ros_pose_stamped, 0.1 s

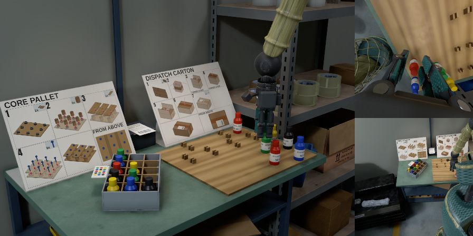R 573 -353 143, 0 0 -100, 35 -94 0, 36. Base. Camera 368 1042 670, 33 -88 -33, -94 -35 0
pose: {position: {x: 0.5729, y: -0.3530, z: 0.1427}, orientation: {x: -0.984, y: -0.180, z: -0.001, w: 0.001}}
gripper: {position: 0.0356}
base: {forward: 0.0000, left: 0.0000, turn_left: 0.000}

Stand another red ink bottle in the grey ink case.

pose: {position: {x: 0.5420, y: -0.3792, z: 0.1374}, orientation: {x: -0.984, y: -0.179, z: 0.002, w: -0.001}}
base: {forward: 0.0001, left: 0.0000, turn_left: 0.000}
